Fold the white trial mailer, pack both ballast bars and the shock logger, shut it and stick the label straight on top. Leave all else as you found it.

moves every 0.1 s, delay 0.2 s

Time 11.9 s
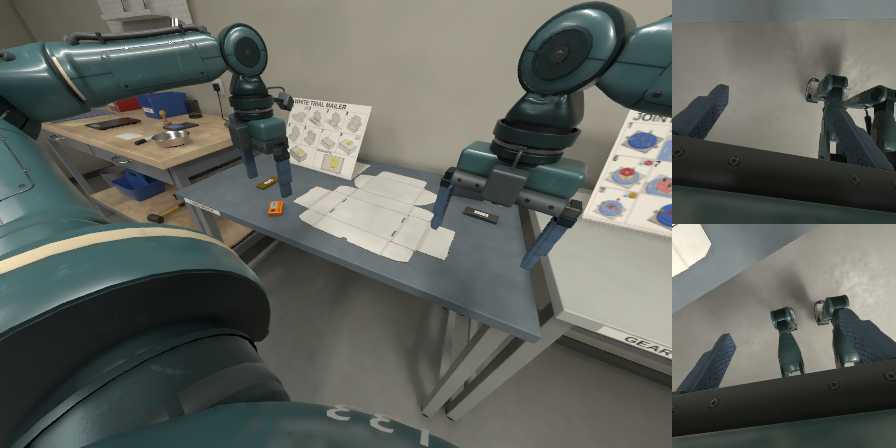C538 R550556310500600501573501432110e590513248 L464557353500600500574500432110e402513311 E543537

hold
R500498500 L500498500
R500494500e500494500 L500494500e500494500
R500488500e500488500 L500488500e500488500
R500483500e500482500 L500483500e500482500
R500478500e500479500 L500478500e500479500
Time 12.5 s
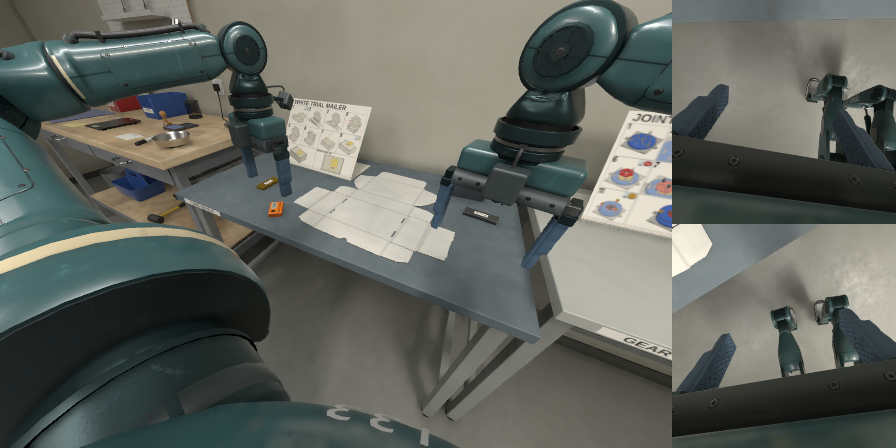C538 R550556310500600501573501432110e590512248 L464557353500600500574500432110e402513311 E543537

R500473500e499476500 L500473500e501476500
R500474500e499477500 L500474500e501476500
R500477500e500478500 L500477500e500478500
R500479500e500478500 L500479500e500479500
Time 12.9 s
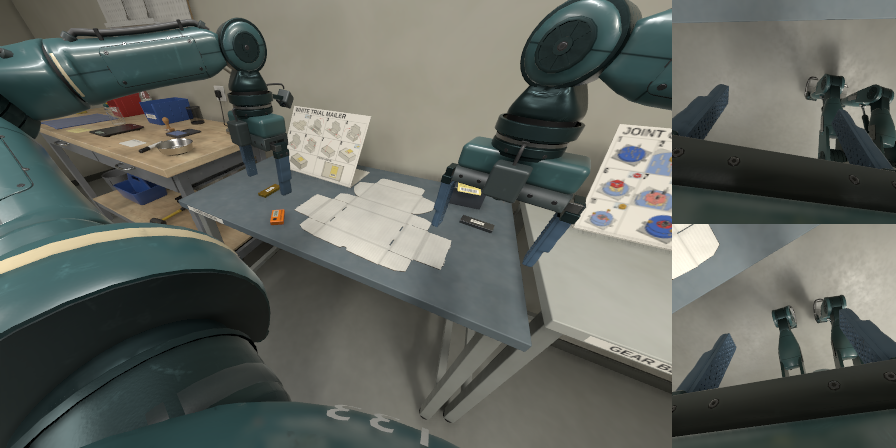C538 R550554310500600501573501432110e590513248 L464556353500600500574500432110e403513311 E543537

R500479500e500479500 L500479500e500479500
R500480500e500480500 L500480500e500479500
R500480500e500479500 L500480500e500479500
R500479500e500479500 L500479500e500479500
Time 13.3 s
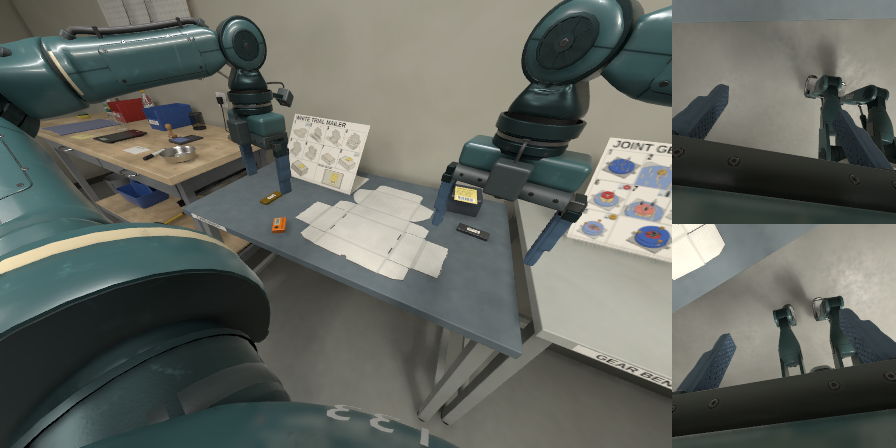C538 R550554310500600501573501432110e590513248 L464556353500600500574500432110e403513311 E543537

R500478500e500479500 L500478500e500479500
R500480500e500480500 L500480500e500480500
R500481500e500480500 L500481500e500480500
R500481500e500480500 L500481500e500480500
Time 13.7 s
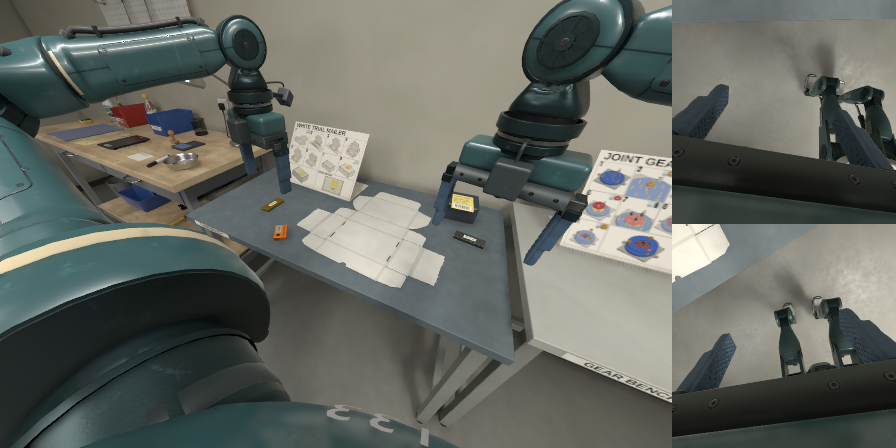C538 R550554310500600501573501432110e590513248 L464555353500600500574500432110e403513311 E543537

R500480500e500480500 L500480500e500480500
R500480500e500480500 L500480500e500480500
R500480500e500480500 L500481500e500480500
R500481500e500480500 L500481500e500480500
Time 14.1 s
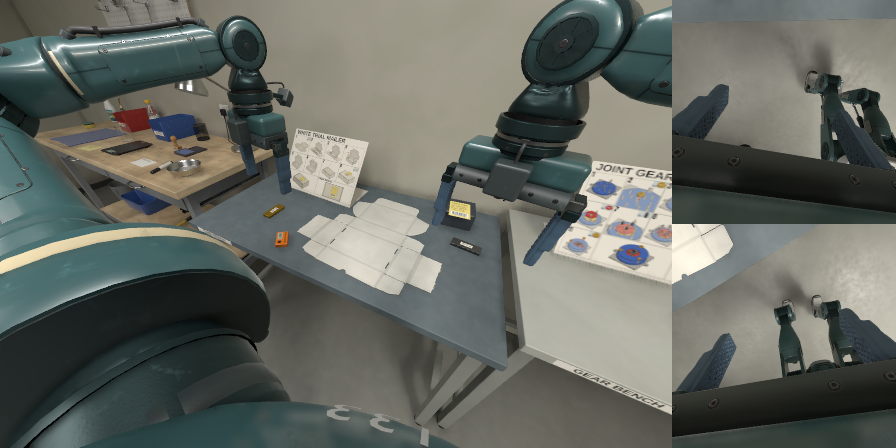C538 R550554310500600501573501432110e590512248 L464556353500600500574500432110e403512311 E543537

R500483500e501481500 L500483500e499482501
R500488500e502485500 L500488500e499485501
Re501492500 L500495500e499491500
hold
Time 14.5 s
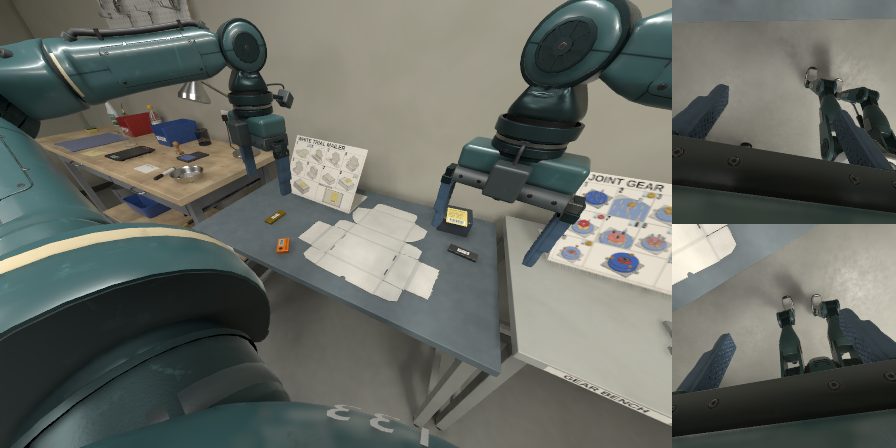C538 R550556310499600501573501432110e590512248 L464557353500600500574500432110e402513311 E543537

L500499500
hold
hold
R500499500
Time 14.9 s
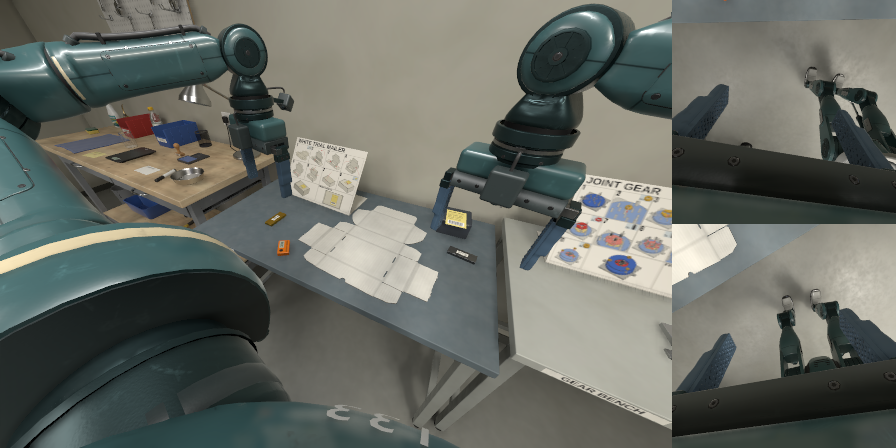C538 R550556310500600501573501432110e590513248 L464557353500600500574500432110e402513311 E543537

B501501500
B502505501
B504509503
B506513504
B509517505
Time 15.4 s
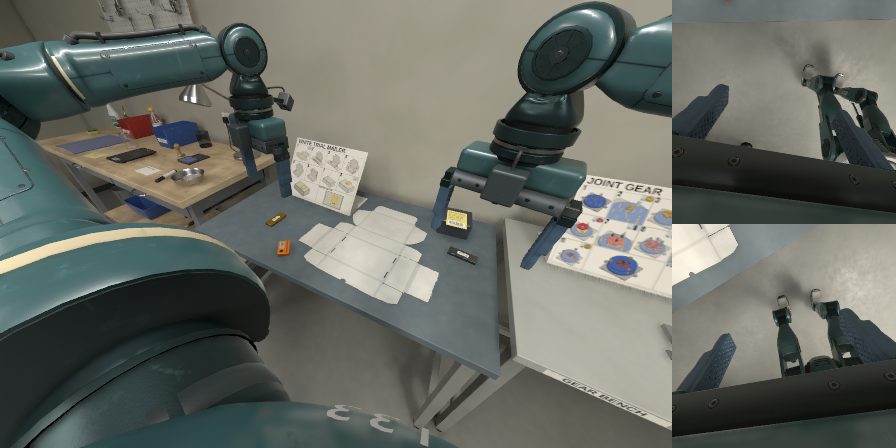C538 R550556310499600501573501432110e590513248 L464557353500600500574500432110e402513311 E543537

B511521506
B512524507
B513527508
B514530509
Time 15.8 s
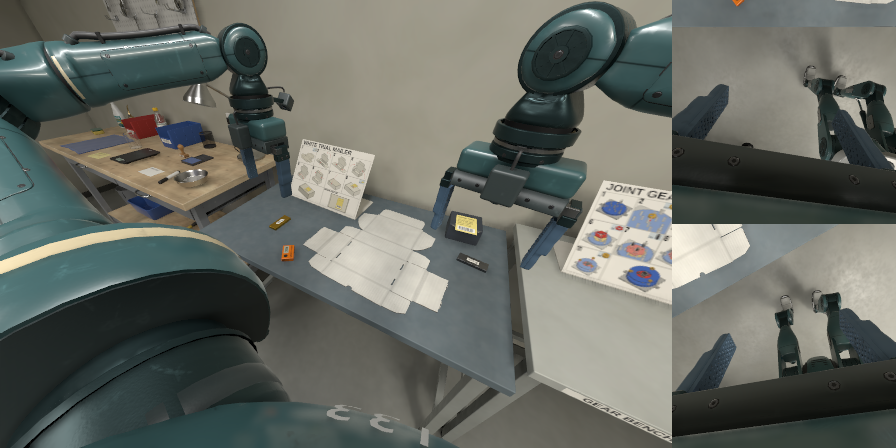C538 R550556310499600501573501432110e591513246 L464557353500600500574500432110e403513310 E543537

B516533510
B517535511
B518537511
B518538511
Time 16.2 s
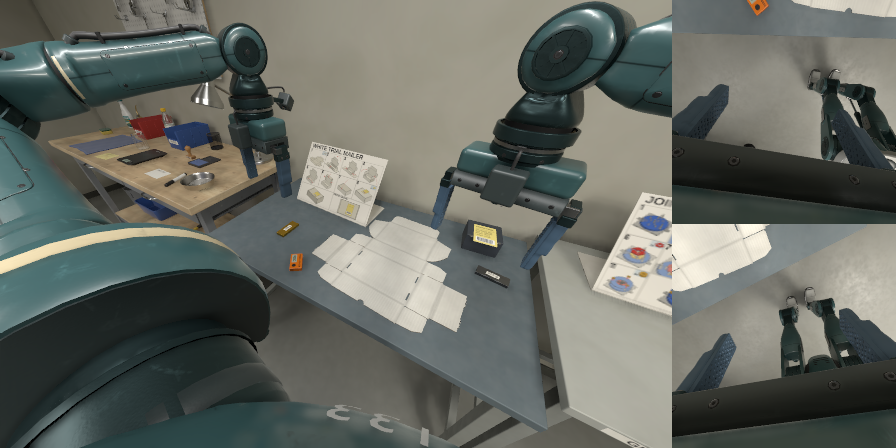C538 R550556310500600501573501432110e591513246 L464557353500600500574500432110e403513310 E543537

B519539512
B519540512
B519540512
B519540512
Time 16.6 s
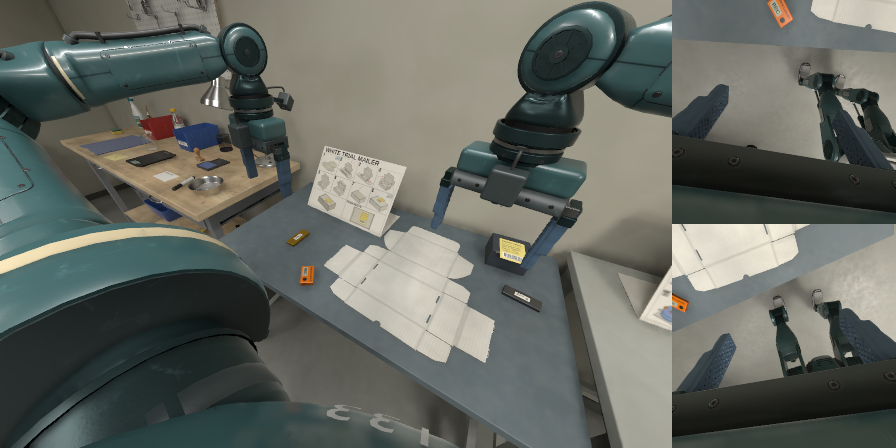C538 R550556310500600501573501432110e590513248 L464557353500600500574500432110e402513311 E543537

B519539512
B518538511
B517536510
B517534510
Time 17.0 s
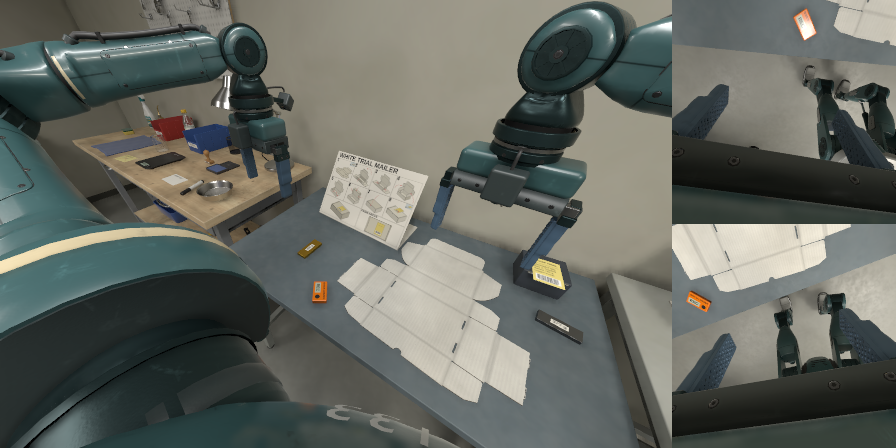C538 R550556310500600500573501432110e590512248 L464557353500600500574500432110e402513311 E543537

B516531510
B514529509
B512526508
B511523507
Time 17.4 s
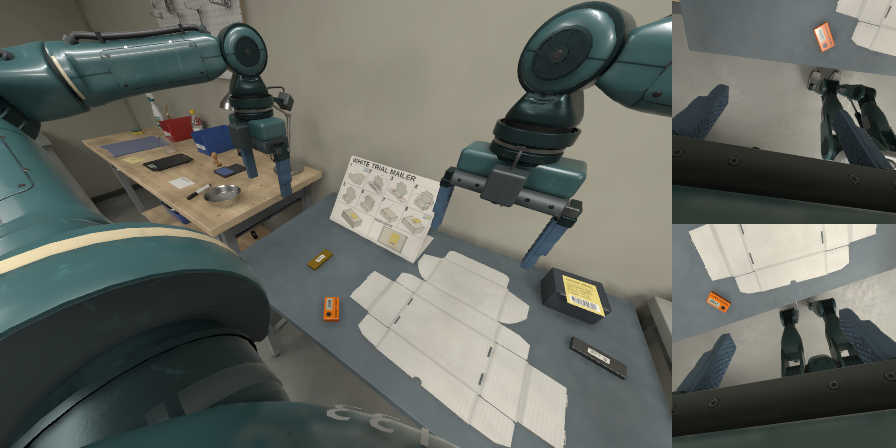C538 R550556310500600500573501432110e590512247 L464557353500600500574500432110e402513311 E543537

B509519506
B508515504
B506511503
B504507502
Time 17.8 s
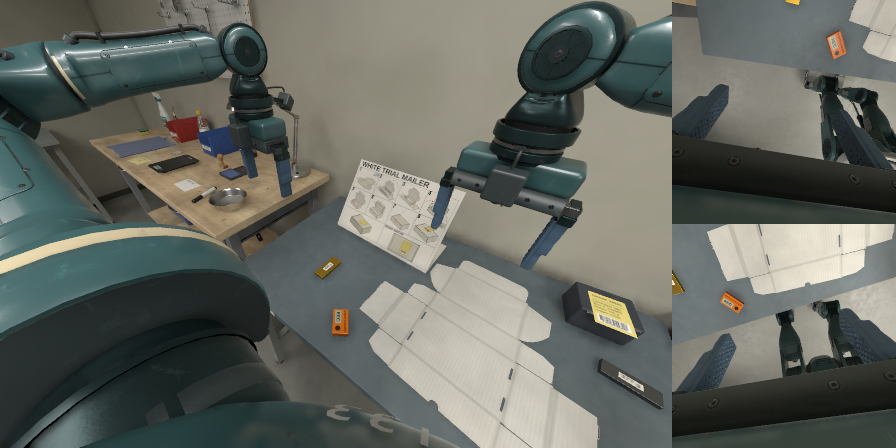C538 R550556310500600500573501432110e591512247 L464557353500600499574500432110e403513310 E543537

hold
hold
hold
E493502
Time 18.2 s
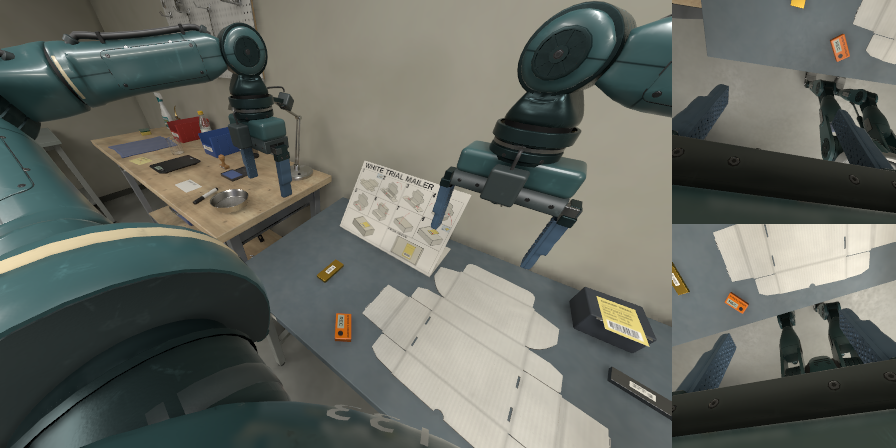C538 R550556310500600501573501432110e590512248 L464557353500600500574500432110e402513311 E543537

E472508
E439518
E406528
E383535
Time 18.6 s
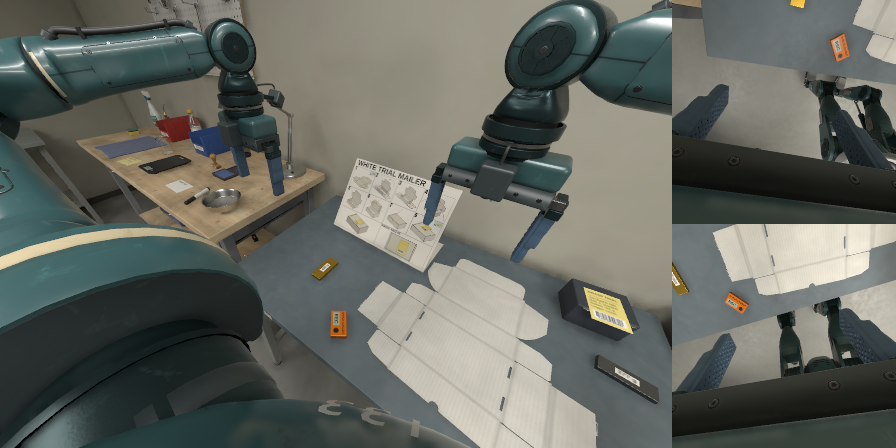C539 R542555315500600501579501439110e588512256 L452557349500600500580500440110e395512302 E537539

E377537
E389533
E418524
hold
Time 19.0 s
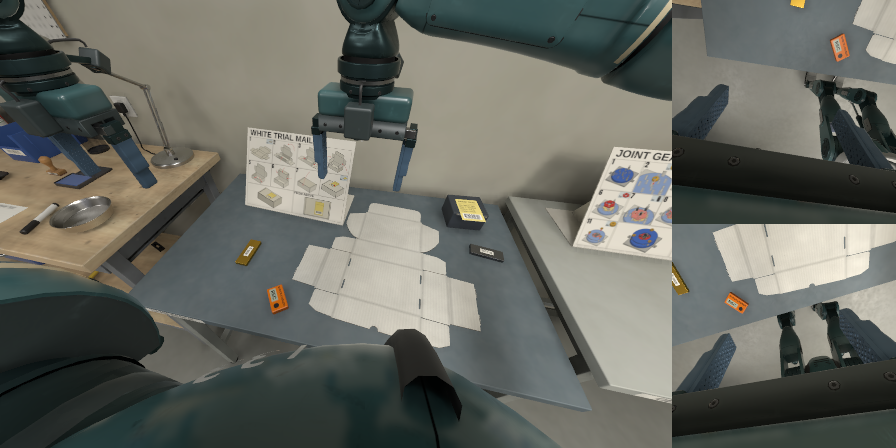C548 R496552326499600500599501484110e564509296 L400554314500600499599500484110e372509245 E509547

hold
hold
hold
hold
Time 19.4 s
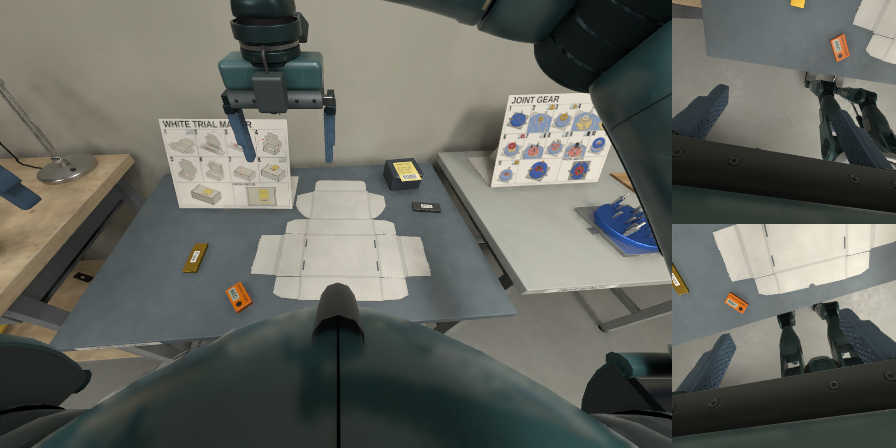C550 R480551325499600500600501500110e552508306 L388553297500600499600500501110e371508225 E500550

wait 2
R514513511500500501500 L514517506504501494500
R528527521 L529534512508502489500
R536535527500500502500 L538542516508502489500
R534535526 L539539517507501491500
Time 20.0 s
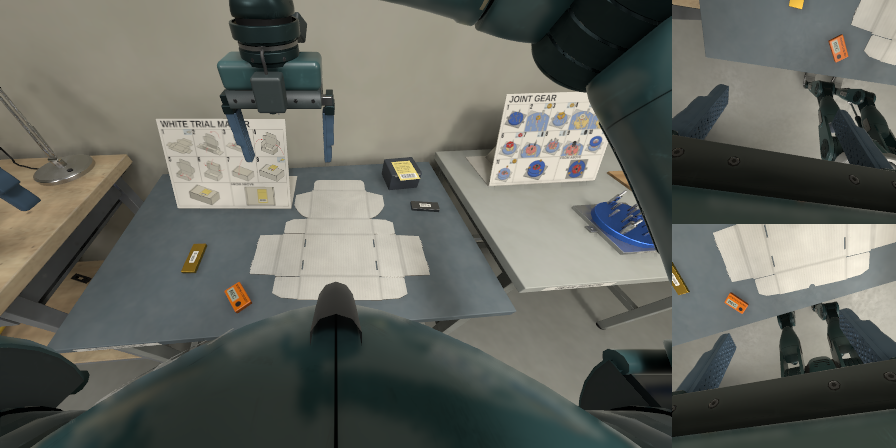C550 R484555328499600500600501500110e558511308 L392557299506600503600494500110e370513225 E500550

R532534523500500501500 L538535517505501494500
R529532521500500501500 L537531517503501496500
R524527519500500501500e518513499 L530525514e492571535
R518520514 L522517510501499498500e500581535
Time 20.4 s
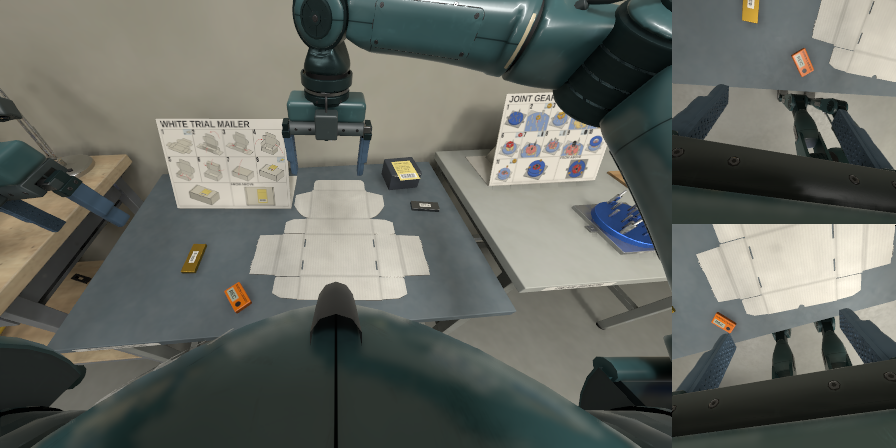C550 R496568337497600500600503501110e567518310 L406571305516598511599484497110e367521229 E500550

R513514510500500501500 L517511509e507563531
R512513508 L516510507e509540525
R513513509 L517510508e508526520
R516517512 L520514510
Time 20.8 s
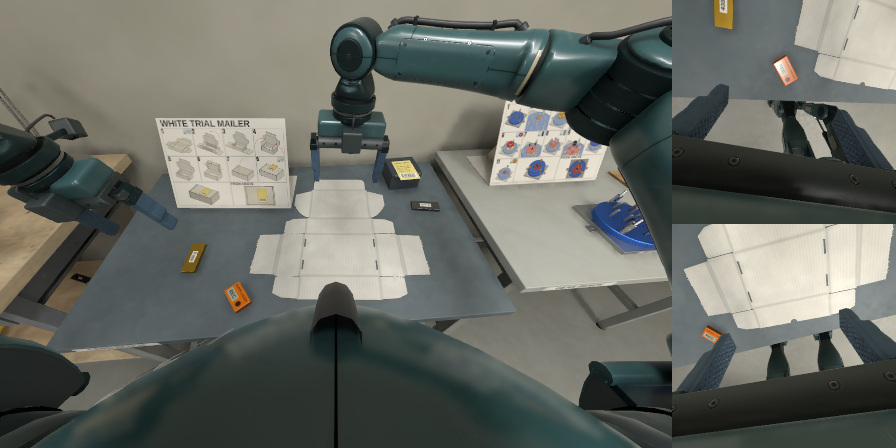C550 R505577343495600500600505501110e574523309 L416579309519597513598481497110e366549243 E500550

R523525518500499501500 L530520515e517529533
R530533523 L540525520499500501500e522529541
R534537525500500502500 L546526523499500502500e526523545
R534537525 L545526523499499503500e528517543
